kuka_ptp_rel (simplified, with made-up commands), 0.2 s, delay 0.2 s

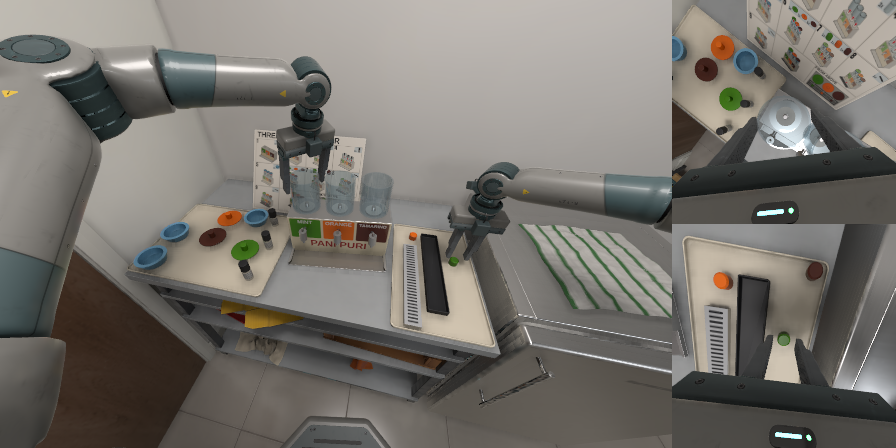R joints 98 54 -111 101 -88 75 -124, 599 -355 50, 0 0 -100, -16 -99 0, 41. L joints 112 21 -104 89 -84 88 -78, 684 111 242, 21 16 -97, 60 -80 0, 98. Torso joints 630. Base. Head 2 42. Camera 140 2 581, 74 3 -67, 4 -100 0

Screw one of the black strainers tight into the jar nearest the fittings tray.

L: PTP_REL {A1 2.38, A2 -0.19, A3 1.42, A4 -2.36, A5 2.47, A6 3.01, A7 0.26}
L: GRIP(93.4)
